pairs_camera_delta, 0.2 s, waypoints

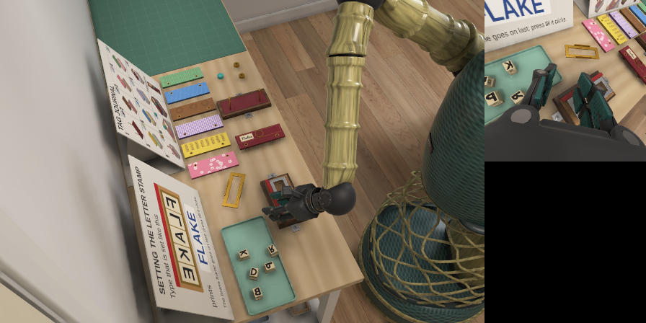R 94 125 1254, -57 17 80, 46 -74 49, 42. Camera 1203, -6 -58 -81

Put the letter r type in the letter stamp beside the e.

position x=-8 y=+26 z=-15 rotation rx=-1.4 ry=-10.2 rz=-14.5
